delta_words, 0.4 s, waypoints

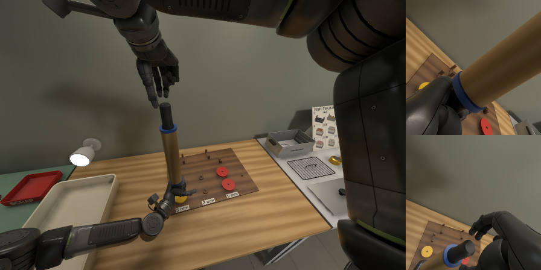R -115 131 345, 0 100 0, 3 0 100, 52, tips 15 13 124, 24 81 125, 6 80 125, -10 40 66, -21 39 60. L -53 525 369, 86 7 50, 50 -12 -86, 13, tips -13 -8 119, 20 -36 71, 6 -36 70, -9 -31 66, -20 -30 63. Base. Head -15 36. Camera 647, 0 59 80, 100 0 0

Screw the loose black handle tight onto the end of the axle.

R right 2 away 1 ccw 52 open 1t500500500i500500500m500500500r500500500l500500500 L right 2 up 2 away 2 tipaway 3 tipleft 1 open 1t500500500i500500497m500499497r500498496l501497497 B500500500
